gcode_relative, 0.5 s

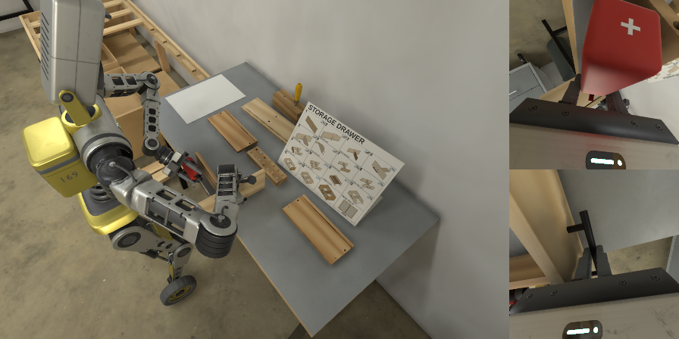R 326 -281 56, 0 0 -100, -4 -100 0, 11. L 280 -91 69, 47 -73 -50, 73 0 68, 42. Base. Camera 91 -765 1001, 34 49 -80, 82 -58 0

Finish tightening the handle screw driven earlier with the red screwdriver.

T1 G91 G1 X0.0 Y0.0 Z0.0 A0.0 B0.0 C0.0 S0.0
T2 G91 G1 X-0.8 Y-14.1 Z-18.0 A0.2 B0.0 C0.1 S1.2
